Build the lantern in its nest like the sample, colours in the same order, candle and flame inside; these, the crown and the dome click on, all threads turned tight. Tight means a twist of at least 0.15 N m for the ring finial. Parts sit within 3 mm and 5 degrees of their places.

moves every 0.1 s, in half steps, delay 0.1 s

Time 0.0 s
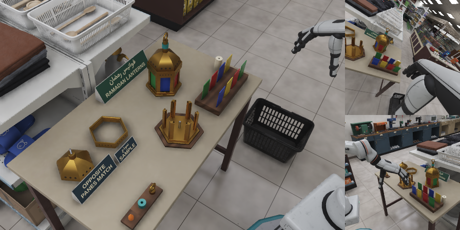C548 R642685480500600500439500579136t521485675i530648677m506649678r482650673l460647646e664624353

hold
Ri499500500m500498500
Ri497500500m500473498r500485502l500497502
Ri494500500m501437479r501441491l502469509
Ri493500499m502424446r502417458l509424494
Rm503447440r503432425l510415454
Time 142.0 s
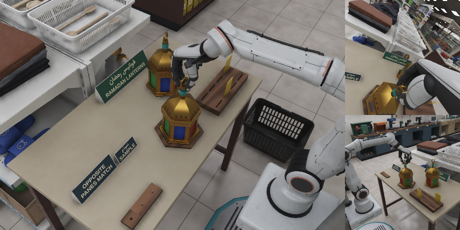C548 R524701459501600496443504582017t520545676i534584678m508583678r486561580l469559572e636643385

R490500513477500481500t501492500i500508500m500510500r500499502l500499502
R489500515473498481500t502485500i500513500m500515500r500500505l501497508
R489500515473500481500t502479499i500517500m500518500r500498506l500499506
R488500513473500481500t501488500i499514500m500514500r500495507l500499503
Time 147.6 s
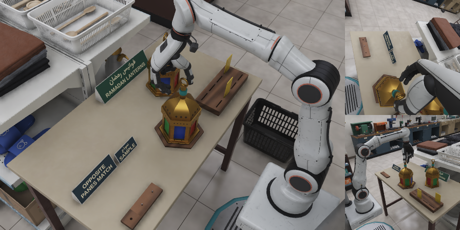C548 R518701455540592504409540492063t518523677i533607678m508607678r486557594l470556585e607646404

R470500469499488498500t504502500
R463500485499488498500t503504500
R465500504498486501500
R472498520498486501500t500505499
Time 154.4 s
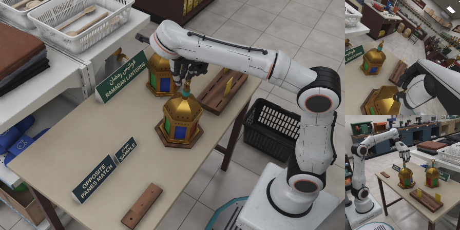C548 R522696460500600501557499582018t522547676i534586678m509587678r486557594l470556584e606645397

hold
hold
hold
R502498499500500500500m499498499
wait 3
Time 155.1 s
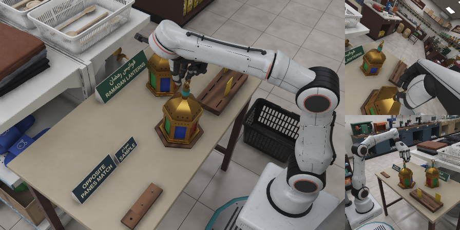C548 R522696460500600502557499582018t522547676i534586678m508587678r486557594l470556584e605645397

Rm500498500
Rt499496500i500504500m500503500
Rt499490500i500510500m500510500
Rt500485500i500514500m500517499
Rt500485500i500515500m499519499
R504500498i500509500m500511500
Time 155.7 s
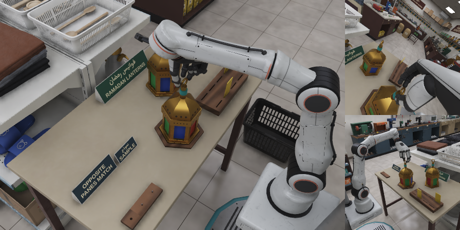C548 R522696460500600501557499582038t521537676i534596678m509597678r486557594l470556584e605645397

Rm500502500
hold
Rm500498500
R502498499498496501500
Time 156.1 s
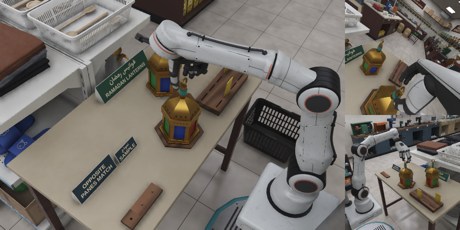C548 R522696460500600501557499582056t521528676i534605678m509606677r486557594l470556584e605645397

R503500497498478501500
R502502495498456501500
R504500494500438500500
R502498495500426500500
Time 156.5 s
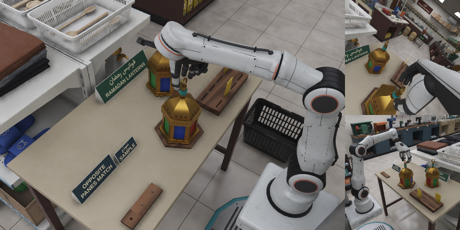C548 R522697459500600500543500590056t521528676i534605678m509606677r486557594l470556584e610644395

R502498495501420502500
R502498495499418503500
R504498494499420503500
R505498496502422504500
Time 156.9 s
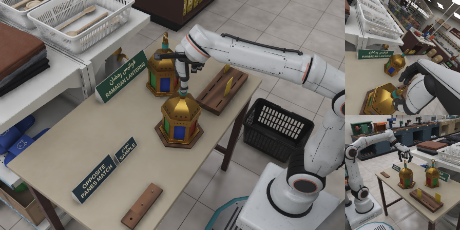C548 R522697458502600499479502598056t521528676i534605678m509606677r486557594l470556584e630642389

R505496496502426504500
R504496498502432504500
R504498500500436504500
R504498500499440503500
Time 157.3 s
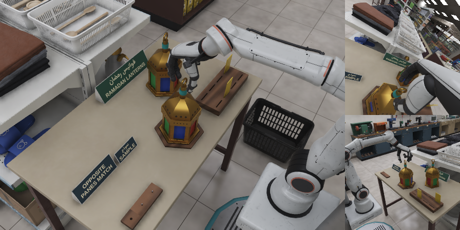C548 R522697457502600500431501573056t521528676i534605678m509606677r486557594l470556584e637643384

R504498500499444503500
R504498500499444503500
R504500500499442503500
R504500500499440503500
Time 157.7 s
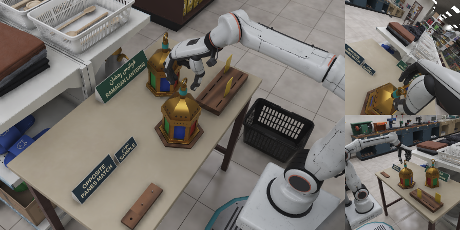C548 R523697457501600500409501541056t521528676i534605678m509606677r486557594l470556584e635643384

R504500500498436501500
R504500500498434501500
R505500502497430499500
R505500502497426499500
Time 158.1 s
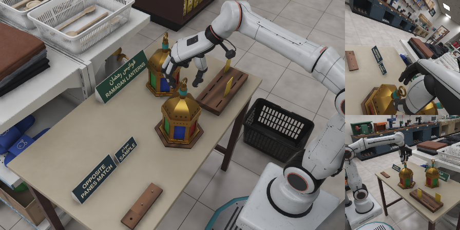C548 R524697457500600501401500489056t521528676i534605678m509606677r486557594l470556584e625642392

R505500502497424499500
R505500502497422499500
R503500503497422497500
R504500505497422497500
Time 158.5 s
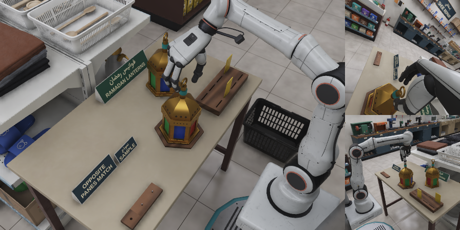C548 R524697457499600501418500442056t521528676i534605678m509606677r486557594l470556584e617644402

R503500503497428497500
R502500504498438496500
R501500502498456496500
hold
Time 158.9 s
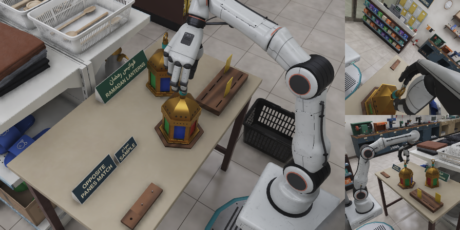C548 R525697458499600501463500407056t521528676i534605678m509606677r486557594l470556584e602650417

hold
Ri500499500
Rt500506500i500494500m500495500
Rt500511500i500488500m500489500
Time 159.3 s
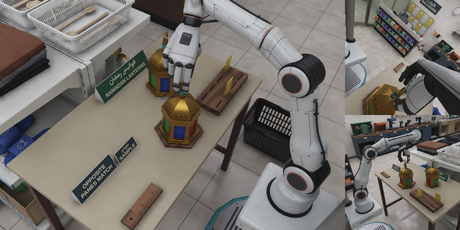C548 R525697458500600500466500406056t521528676i534605678m509606677r486557594l470556584e601650417

Rt500511500i500488500m500489500
Rt500510500i500488500m500489500
Rt500497500i500494500m500490500
Rt500499500i500499500m500501500
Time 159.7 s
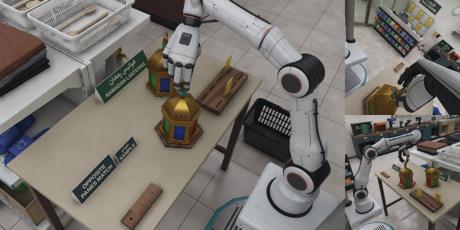C548 R525697458500600500466500406033t521538677i534590678m509593678r486557594l470556584e601650417

Rt501510497i499498498m500498498r500500498l500500498
Rt502522495i498493497m500494497r500500496l500500496
Rt502522494i499492497m500491496r500500496l501500496
Rt502521494i499494498m500490496r500500496l501501496
